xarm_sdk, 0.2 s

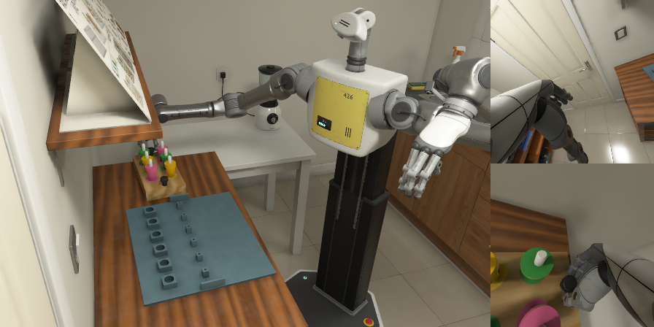R 403 -820 945, -13 21 -97, 47 -85 -24, 36, tips 14 24 134, 26 77 136, 6 76 135, -11 45 67. L 510 482 1426, 0 0 -100, -100 0 0, 104, tips 9 10 133, 25 -112 135, 7 -113 135, -11 -113 131. Base. Camera 1328 793 1901, -60 -63 -49, -73 68 2
right.set_servo_cartesian([403.2, -819.5, 945.5, -165.9, 0.8, 29.0])
right.set_gripper_position(293)
right.move_thumb(14.3, 24.4, 134.1)
right.move_index(25.5, 76.7, 135.8)
right.move_middle(6.3, 76.1, 135.2)
right.move_ring(-11.1, 45.0, 67.3)
left.set_servo_cartesian([509.5, 482.1, 1426.5, 179.9, -0.1, -90.0])
left.set_gripper_position(850)
left.move_thumb(8.8, 9.9, 133.1)
left.move_index(24.9, -112.5, 134.8)
left.move_middle(6.5, -112.6, 135.3)
left.move_ring(-11.4, -113.3, 131.3)
base.move(0.0, 0.0, 0.0)

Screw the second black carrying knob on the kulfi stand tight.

right.set_servo_cartesian([403.3, -818.9, 945.3, -166.0, -0.3, 54.0])
right.move_thumb(14.0, 24.7, 134.1)
right.move_index(25.3, 76.6, 135.8)
right.move_middle(6.4, 76.7, 135.1)
right.move_ring(-11.0, 43.0, 71.3)
left.set_servo_cartesian([509.6, 482.2, 1426.6, 179.9, -0.1, -90.0])
base.move(-0.1, 0.0, 0.0)
